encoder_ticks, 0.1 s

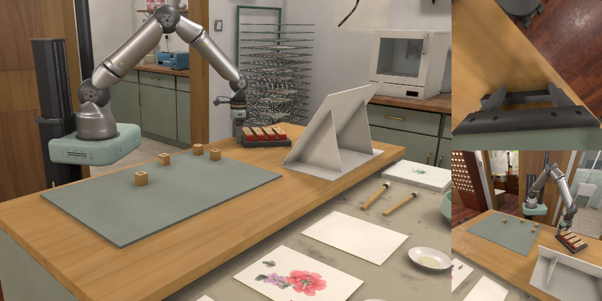R joints -18 40 7 96 -7 45 8, 538 218 20, -2 0 -100, -35 94 0, 90. Torso joints 511. Base. Camera 835 -1341 468, -21 93 -30, 98 22 1
1841,2509,2132,3143,1973,2559,2137,90,511,0,0,2048

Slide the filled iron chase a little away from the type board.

1845,2549,2131,3060,1971,2589,2127,91,510,0,0,2048
